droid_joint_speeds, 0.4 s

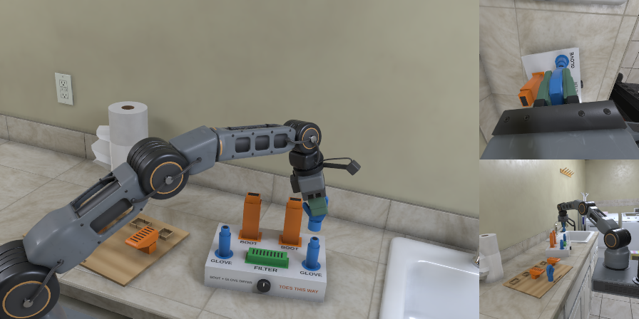R joints 39 50 45 -13 70 40, 545 -437 235, 8 -33 -94, -97 -25 0, 15. Torso joints 574. Base. Camera -450 -578 809, 85 30 -42, 36 -93 6

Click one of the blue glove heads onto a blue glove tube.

[0.01, 0.07, -0.02, 0.00, -0.03, 0.03, 0.93, 0.000, 0.000, 0.000, 0.000]
